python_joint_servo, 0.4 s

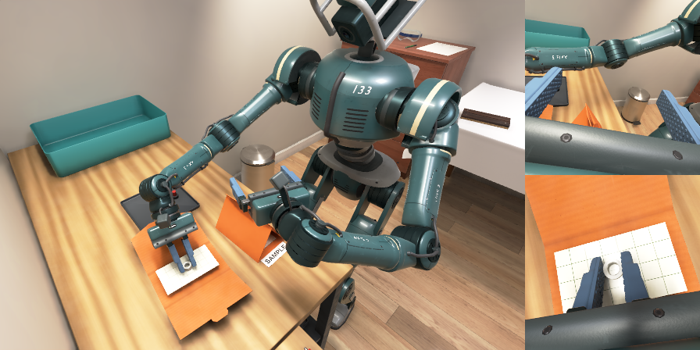R joints 59 11 -42 47 -105 75 -63, 626 -53 31, 10 62 -78, 99 -17 -1, 21. L joints 47 22 -26 85 -57 88 -62, 452 36 265, -35 -93 -7, -94 35 -3, 110. Torso joints 377. Base. Camera 791 403 658, -54 -58 -61, -72 69 -1
right.servo_j([1.026, 0.195, -0.738, 0.829, -1.840, 1.313, -1.093])
right.gripper.move(0.021)
left.servo_j([0.823, 0.377, -0.458, 1.480, -0.995, 1.529, -1.084])
left.gripper.move(0.110)
torso.move(0.377)
base.move(0.000, 0.000, 0.000)

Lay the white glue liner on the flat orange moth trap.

right.servo_j([1.022, 0.184, -0.742, 0.814, -1.843, 1.298, -1.101])
right.gripper.move(0.018)
